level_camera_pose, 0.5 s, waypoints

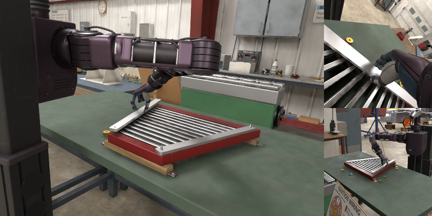R -70 255 872, 2 100 3, -94 1 33, 25, tips 12 20 104, 20 57 105, 6 57 105, -8 36 47, -19 35 43. Base. Camera 335, 2 27 96, 100 -7 0
R483564468502600503406501533025t500500500i500500500m500500500r500500500l500500500 B500500500

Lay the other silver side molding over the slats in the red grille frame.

R483566468502600503406501534010t503521493i499490497m499489496
